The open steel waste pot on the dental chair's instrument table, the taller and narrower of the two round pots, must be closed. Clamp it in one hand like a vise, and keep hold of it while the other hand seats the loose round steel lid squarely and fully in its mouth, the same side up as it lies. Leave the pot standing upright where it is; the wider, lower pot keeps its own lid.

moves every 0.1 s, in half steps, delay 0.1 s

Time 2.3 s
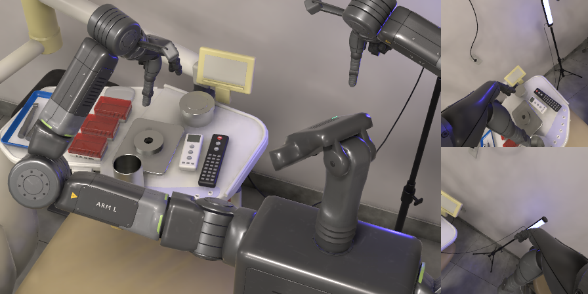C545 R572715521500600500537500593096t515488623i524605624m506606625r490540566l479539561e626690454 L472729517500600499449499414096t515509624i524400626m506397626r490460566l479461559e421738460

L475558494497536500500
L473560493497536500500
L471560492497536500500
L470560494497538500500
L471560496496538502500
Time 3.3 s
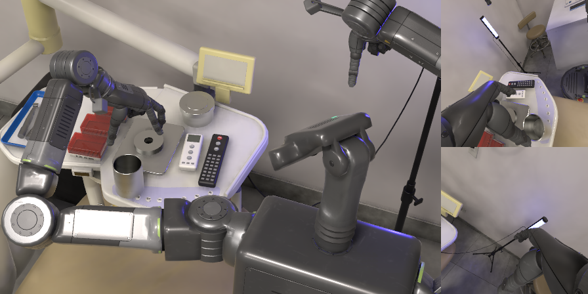C545 R572715521500600500537500593096t515488623i524605624m506606625r490540566l478539560e626690454 L456761515498600495406496465096t515510624i524401626m506397625r490460566l479461559e418748446

L473554496498534503500
L482538497499524502500
L492518497499512502500
hold
hold
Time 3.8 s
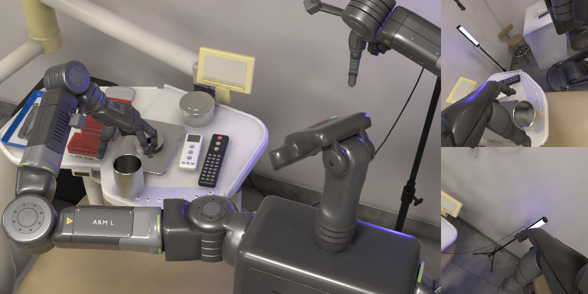C545 R572715521500600500537500593096t515488623i524605624m506606625r490540566l478539560e626690454 L451772514496600494401495486096t515510624i524401626m506397625r490460566l479461559e418749446

hold
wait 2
L504496501
hold
hold
L501500498t500498501i500495499
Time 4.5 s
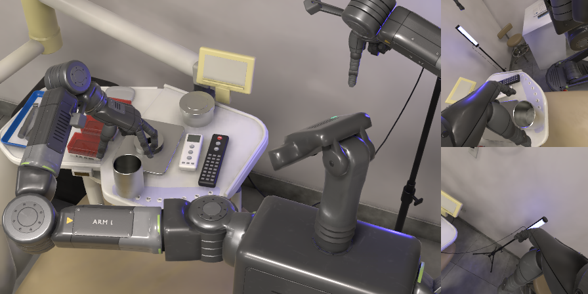C545 R572715521500600500537500593096t515488623i524605624m506606625r490540566l478539560e626690454 L451771514496600494401495485096t515510624i524401626m506397625r490460566l479461559e418749447

L501520496501500498500t500493501i500499499m500505500
L502542494i500500499
L500550493t500495500i500503500m500505500
L501546496498500499500i500504500m500504500
L501536496
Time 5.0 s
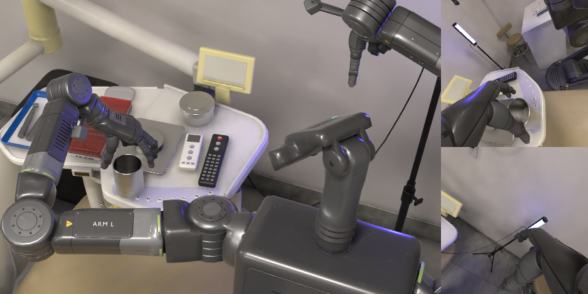C545 R572715520500600500537500593096t515488623i524605624m506606625r490540566l478539560e626690454 L451781513497600494401496485086t515503625i523402626m506403625r490460566l479461559e418749442

L502528497500500500500t500498499i500505500m500504500
L501516498t500493499i500509500m500509500
Lt500490500i500510500m501512500
L502500501t500488500i500510500m501511500
Lt500496500i500501500m500501500r500500499
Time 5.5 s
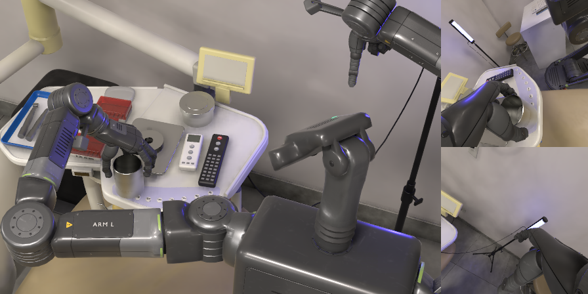C545 R572715521500600500537500593096t515488623i524605624m506606625r490540566l478539560e626690454 L451786513497600494401496485064t515493625i523414626m507415625r490460566l479461559e418749441

L503498500t500486499i500505500m500505499r500500497l500499498
Lt501476497i499510499m499511498l500500497
Lt502469495i499514499m500515497r500500497
Lt502475496i499512499r500500497l501500498
Lt501476496i499513498m500516497r500500497l501499498
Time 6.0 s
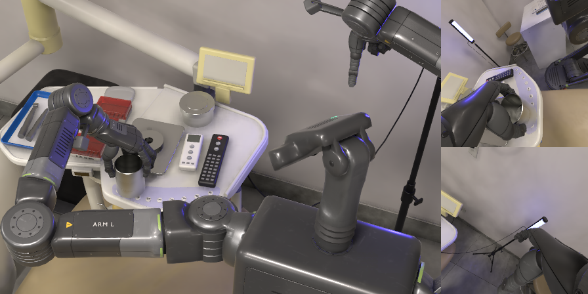C545 R572715521500600500537500593096t515488623i524605624m506606625r490540566l478539560e626690454 L451786513497600494401496485058t516488624i524416626m506415625r490460563l479461556e418749441

Lt501480497i499511499m500513498r500500497l501499498
Lt500484498i499509499m500511498r500500497l500500498
Lt500486499i500506500m500509499l500500498
Lt500488499i500504500m500507499r500499497l500500498
R494508501501498508500t500501500i500497501m500499500 L501488498t501491500i500503500m500506500l500499498
R479528505502494521500t500506502i500495502m500497501r500500499l501500499 L501472498
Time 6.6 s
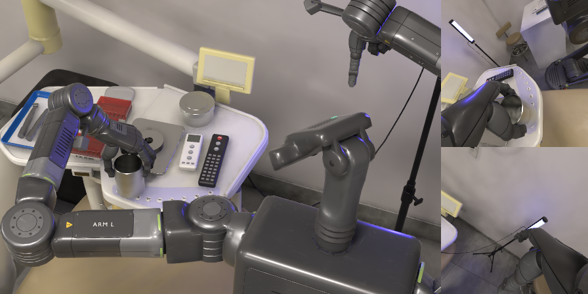C545 R572715521500600500537500593096t515488623i524605624m506606625r490540566l478539560e627691454 L451786513497600494401496485059t515490624i524417625m506416625r490460558l479460553e418749441

R469544510503492531500t500502501i500498501m500498500r500501500 L503458500r500499499l500499499
R464550514504492537500m500498500 L506450502t500489499i499504500m500507499l500499499
R464548514505490538500t500499500r500500501 L508444503t500487499i499505500r499499499e498506523
R462550512504490537500 L508440503m500508499r499499499e499504526
R462550512504490537500 L519446508500502500500
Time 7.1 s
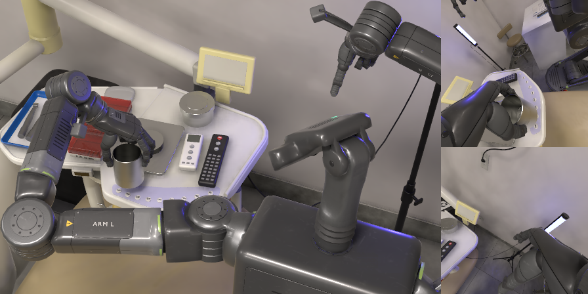C545 R562727524471596502528506596096t515490624i524603625m506603626r490540566l479539559e637700460 L451774513497600494401496485059t515490624i524417626m506416626r490458557l478459551e418749445

R460552511504490537500 L538462515501504498500r500499499
R464550514505492538500 L554476521501506498500
R464552514505492538500 L559486524503506500500
R464552514505490538500 L560494525503506500500
R459552513504490537500 L563498525501506498500
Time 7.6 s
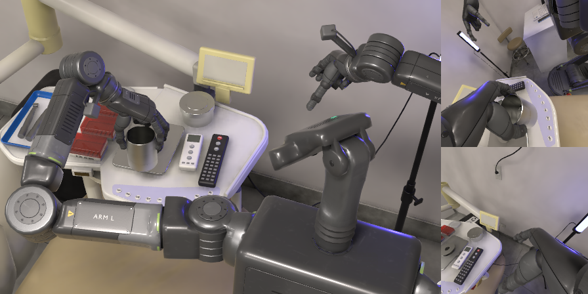C545 R550740527441581502517510598096t515490624i524603625m506603626r490540566l479539559e645715467 L462767518497600496401497489059t515490624i524417626m506416626r490457556l478458551e419749456

R459552513504490537500e513562526 L563500525501506498500
R459552513505492538500 L562502527503506500500e507506546
R460554511505492538500 L560502525504506498500
R460554511504490537500 L560502523502506497500
R459550513505490538500 L558500521501506498500
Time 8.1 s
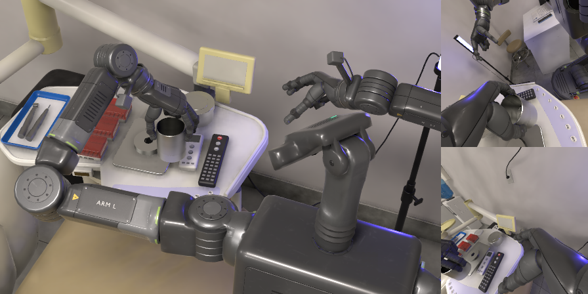C545 R538753531418557498505511599096t515490624i524603625m506603626r490540566l479539559e648734473 L478768525498600497400498495059t515490624i524417626m506416626r490457556l478458551e421750469

R458554512505490538500 L557502523503506500500
R459554510504492537500 L552500520503504500500
R458554512504492537500 L549500517501504498500
R458552512505492535500 L543500515501504498500
R458552512506492536500 L540500516503504500500
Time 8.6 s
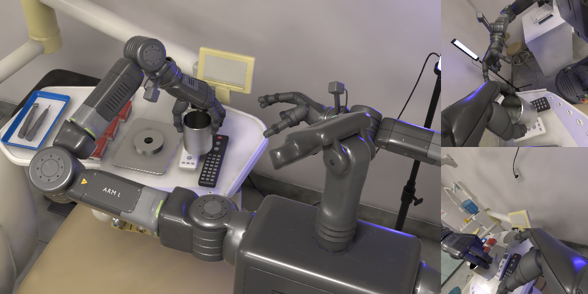C545 R526767534404528492493507600096t515490624i524603625m506603626r490540566l479539559e643762478 L492769531499600498400499500059t515490624i524417626m506416626r490457556l478458551e425751481

R458552512505490538500 L538500515503504500500
R458552512504492537500 L535500513501504498500t501488499
R467540509503494527500 L529498508
R484518501502498514500
L504496498503500500500
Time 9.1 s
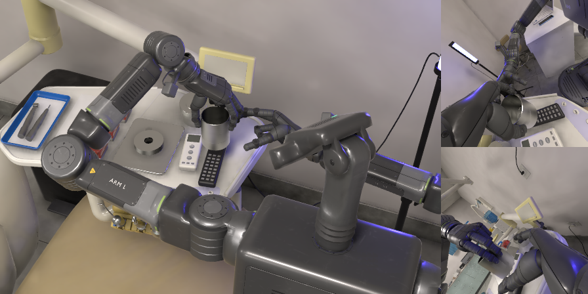C545 R516778537401501485485500599096t515490624i524603625m506603626r490540566l479539559e633781478 L500769535500600499400500503059t516490624i524417626m506416626r490457556l478458551e429752488

R502496497 Lt500489499m500507498
hold
Li499504500
hold
L501496496
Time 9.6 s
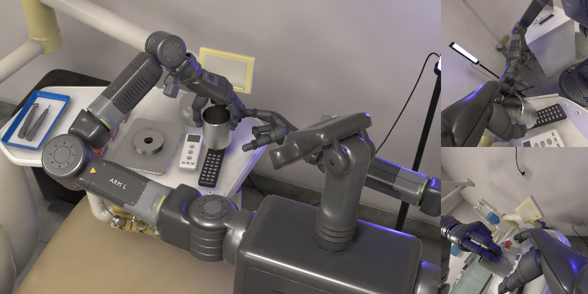C545 R516778537401500485485500599096t515490624i524603625m506603626r490540566l479539559e632782478 L500769535500600500400500503059t516491624i523417626m506416625r490457556l478458551e429752488

R502494497
L501496496
hold
hold
R477498494t500507501i500496500m500496500
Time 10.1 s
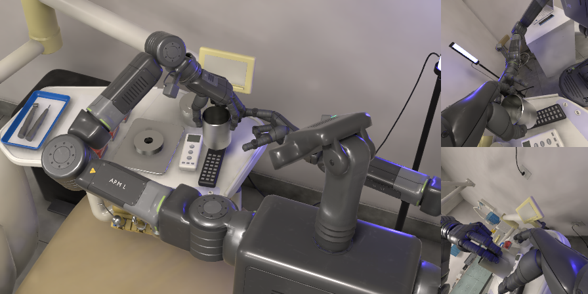C545 R516778537401500486486500599096t515490624i524603625m506603626r490540566l479539559e633781478 L500769535500600500400500503059t516491624i523417626m506416625r490457556l478458551e429752488

R454498489
R445498488i500496500m500495500 L500498497
R449498489i500497500m500495500
R461498490500500500500t500504501m500497500r500500499
R471498492t500500499r500501500
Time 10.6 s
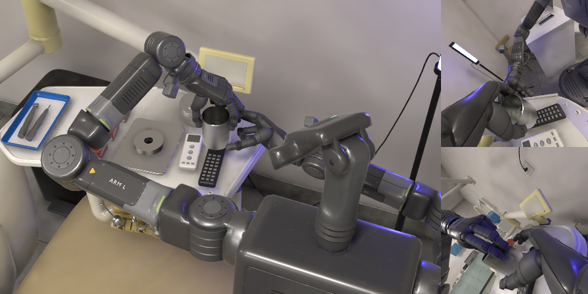C545 R504778535401500485485500599085t515497625i524597626m506597625r490540566l479539559e622788479 L500769535500600500400500503059t516491624i523417626m506416625r490457556l478458551e429752488

R483498496t500505500i500494500m500495500r500501500
Rt500508499i500489500m500489500r500500501
Rt500511500i500489500m500488500
Rt500507500i500496500m500494500
Rt500510500i500496500m500496499r500500498l500500499
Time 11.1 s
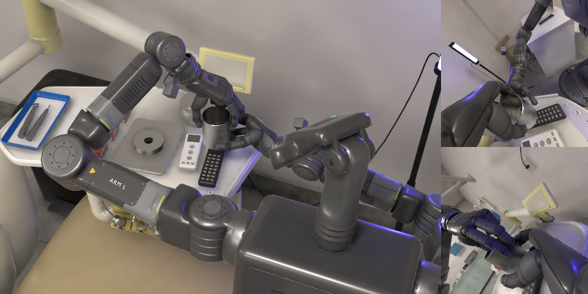C545 R501778535401500485485500599063t515507625i523586626m506586626r490540567l479539559e619789479 L500769535500600500400500503059t516491624i523417626m506416625r490457556l478458551e429752488

Rt501519498i499491499m500492498r500500497l500500498
Rt502530495i499485499m500486497l501500497
Rt502527496r500500497
Rt502526495i499484498m500484497r500500497l501501497
Rt501522497i499486499m500486498r500500497 Lt499488499
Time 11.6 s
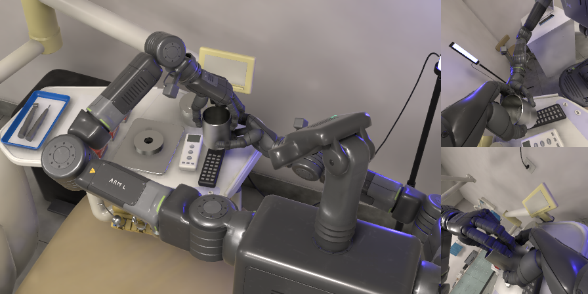C545 R501778535401500485485500599058t515512625i523585625m506585625r490540563l479539556e619790479 L500769535500600500400500503059t516490624i523417626m506416625r490457556l478458551e429752488

Rt501519497i500488499m500489498r500500497l500500498
Rt501516498i500491499m500491499r500500497l500500498
Rt501514499i500492500m500492500l500500498
Rt500512499i499493500m500493500r500501497l500501498
R501496496t500511499
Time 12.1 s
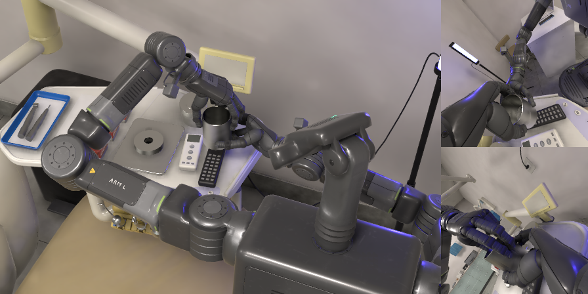C545 R501778535401500485485500599059t515511624i524584625m506584625r490540559l479540553e619789479 L500769535500600500400500503059t516490624i523417626m506416625r490457556l478458551e429752488

R502496494i499494500m500494499l500501499
Rr499501499l500501499
R501496496i500493500m500493499
Rr500501499l500501499
Rt501512499i500492500m500492499r500501499
hold
Rr500502499 Lt499494500i500503500m500504500
L501496498t499500500i500501500m500501500
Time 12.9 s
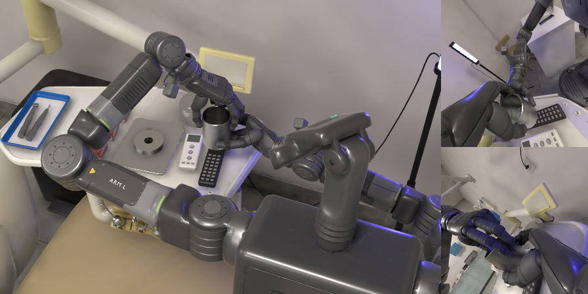C545 R501778535401500485485500599059t516511624i524585626m506584626r490543556l478542551e619790479 L500769535500600500400500502061t516491624i524416626m506415625r490457556l478458551e429752488

Lt500501500i500499500m500499500
L502496497t500502500i500498500m500498500
Lt500502500i500497500m500498500
Lt500503500i500497500m500497500
L501488498t499508500i500492500m500492500r500500503l500500502
L501470498t499513500i500487500m500487500r500501504l500501503
L500446497t499514499i500485499m500485500r500502507l501503504
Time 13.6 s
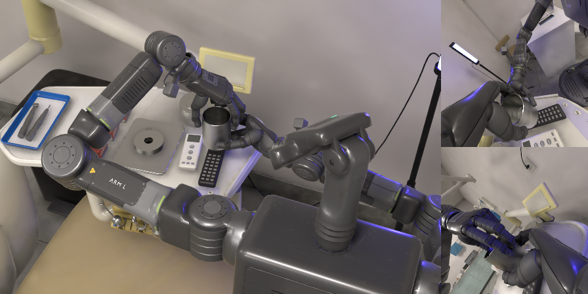C545 R501778535401500485485500599059t516510624i524584626m506584626r490543556l478542551e619790479 L500768535500600500400500503073t516497624i524410626m506409625r490458557l478459552e429752489

L497426498i500490499m500490500l501502505
L478422504r500500504l500500503
L448430512t500502500r500500502l500500503
L421460518r500500502
L409494522
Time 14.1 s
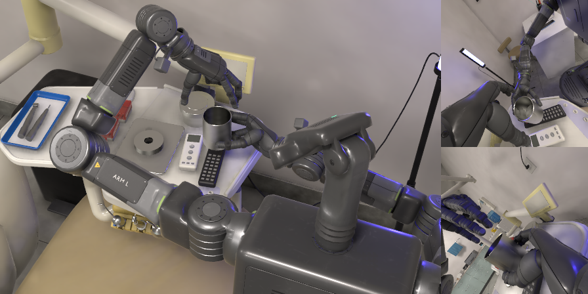C545 R501778535401500485485500599059t516510624i524584626m506584626r490543556l478542551e619790479 L493751537500600500400500503096t515510624i524397625m506397625r490459564l478461558e432750493

L412530521r500500502l501500502
L420556520
L431570515
L439574513
L446572511
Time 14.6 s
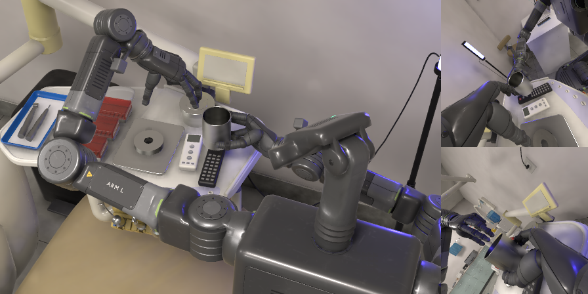C545 R501778535401500485485500599059t516510624i524584626m506584626r490543556l478542551e619790479 L471763542500600500400500503096t515510624i524397625m506397625r490459566l479461560e426751482

L453570511
L460564508
L465556507
L475540504
hold
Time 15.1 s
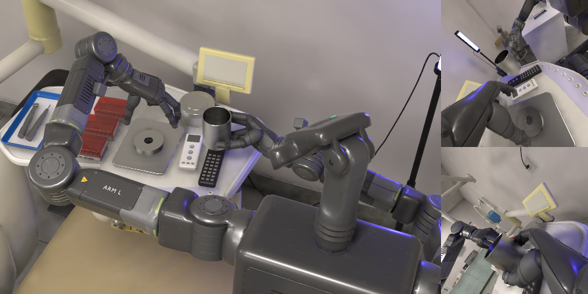C545 R501778535401500485485500599059t516510624i524584626m506584626r490543556l478542551e619790479 L460780545500600500400500503096t515510624i524397625m506397625r490459566l479461560e424751477

hold
L502496497
hold
L501500498t500495501i500504501m500502500
L498518499t500493501i500506501m500505500
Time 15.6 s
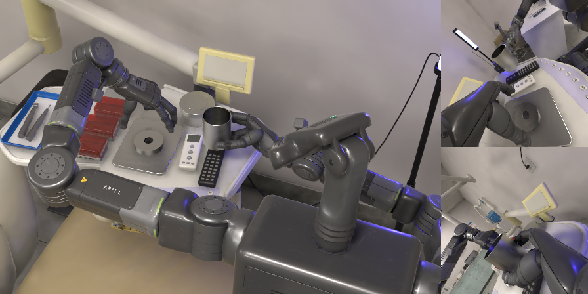C545 R501778535401500485485500599059t516510624i524584626m506584626r490543556l478542551e619790479 L459782546500600500400500503096t515510624i524397625m506397625r490459566l479461560e424750477

L498538499i500506500
L498544496m500505500
L500540497t500496501i500501500m500502500r500501499l500500499
L500532497t500500499r500501500l500500499
L502526497t500496500i500503500m500502500e497508498
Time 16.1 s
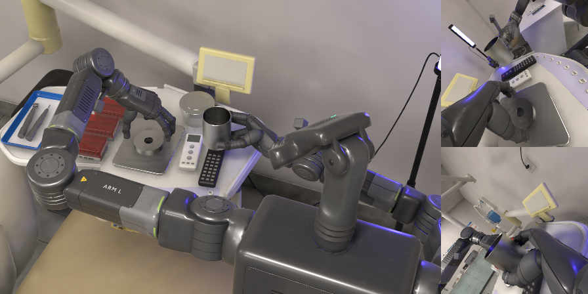C545 R501778535401500485485500599059t516510624i524584626m506584626r490543556l478542551e619790479 L458792546500600500400500503083t515502625i524403626m506403625r490460566l479461559e423750475

L502514497t500502499i500501500l500500501
Lt500496500i500506500m500507500l500500501
L501498498t500491500i500510500m500511500
Lt500491501i500504500m500504500r500499499l500500499
Lt501479499i499509500m500509499r500500497l500500497
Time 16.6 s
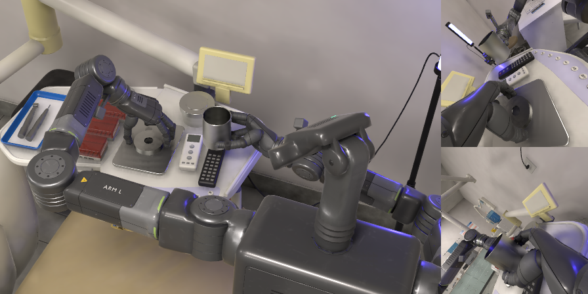C545 R501778535401500485485500599059t516510624i524584626m506584626r490543556l478542551e619790479 L459795546500600500400500503070t515496625i524412626m506411625r490460566l479461560e423751475

Lt502468496i499513500m500513498l501500497
Li499515500m500515498r500500497
Lt501470495i499518499m500518497r500500497l501499497
Lt501472496
Lt500474496i499517499m500517497r500500497
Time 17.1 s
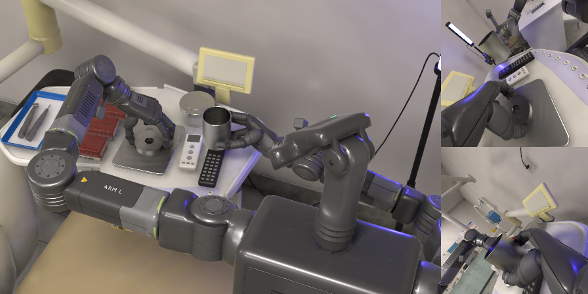C545 R501778535401500485485500599059t516510624i524584626m506584626r490543556l478542551e619790479 L459795546500600500400500503066t516492625i524412626m506411625r490460562l479460556e423751475

Lt501475497i499514499m500514498r500500497l500500498
Lt501477498i499512500m500512499l500500498
Lt501479498i499510500m500510499r500499497l500500498
Lt501481499i499509500l500499498
Lt501482499m500509499
L501496496i499509500r500499499
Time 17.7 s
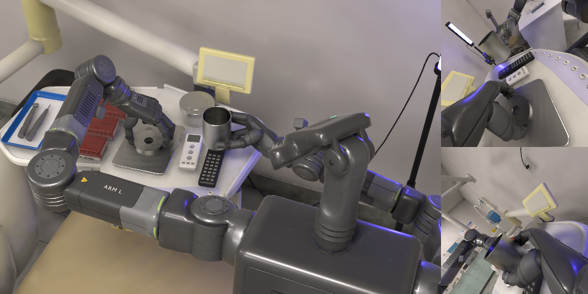C545 R501778535401500485485500599059t516510624i524584626m506584626r490543556l478542551e619790479 L459795546500600500400500503067t515494625i524413626m506412625r490459557l479459552e423751475

Ll500499499
Lt501481499m500510499r499499499
hold
hold
L502470497t502480499i499510500r500498500
L504440498
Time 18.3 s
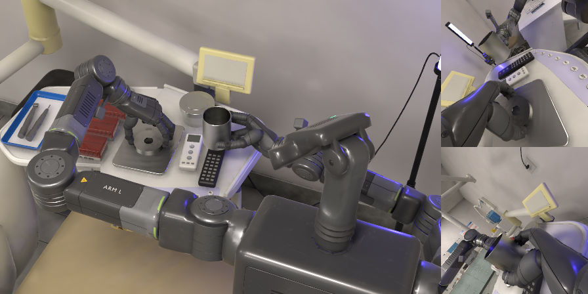C545 R501778535401500485485500599059t516510624i524584626m506584626r490543556l478542551e619790479 L459793546500600500400500503067t515494625i524413626m506412625r490458556l478458551e423751475

L512416496
L522406493
L535402488
L546406483499500502500
L554406482
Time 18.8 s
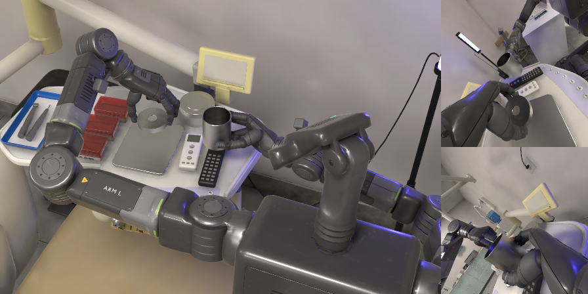C545 R501778535401500485485500599059t516510624i524584626m506584626r490543556l478542551e619790479 L465770544500600500400500502067t516494625i524413626m506412625r490457556l478458551e425751480

L559408483
L563414480t500479498
L568422479499500502500
L575438477e527488546
L580458476499500502500e524486536
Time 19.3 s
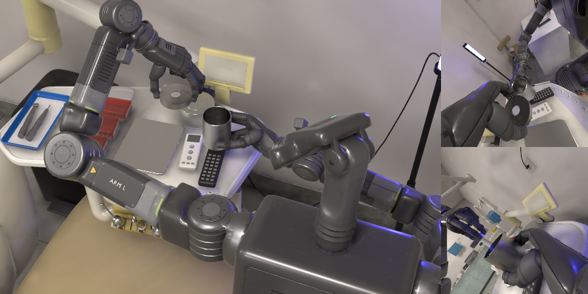C545 R501778535401500485485500599059t516510624i524584626m506584626r490543556l478542551e619790479 L482750539498600499400498503066t515493625i524412626m506411625r490457556l478458551e432750493

L580484476
L574504479497500500500
L560518481
L548526485t501480499
L531530487
